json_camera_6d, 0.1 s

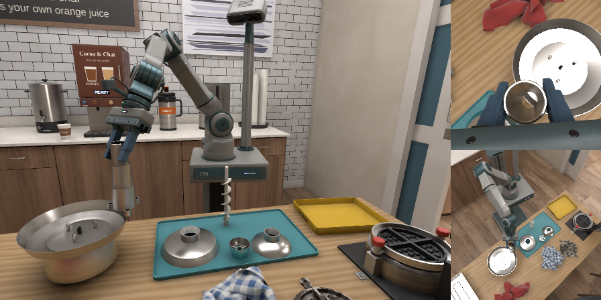R -265 14 590, -26 93 -25, -89 -12 44, 39. Camera 1254, 1 -97 -25
{"arm": {"position": [-0.265, 0.014, 0.590], "rotation": [-0.381, -0.338, -0.860, -0.888, -0.124, 0.443], "gripper": 0.039}}

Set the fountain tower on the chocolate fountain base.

{"arm": {"position": [-0.318, 0.012, 0.578], "rotation": [-0.477, -0.361, -0.801, -0.815, -0.158, 0.557], "gripper": 0.029}}
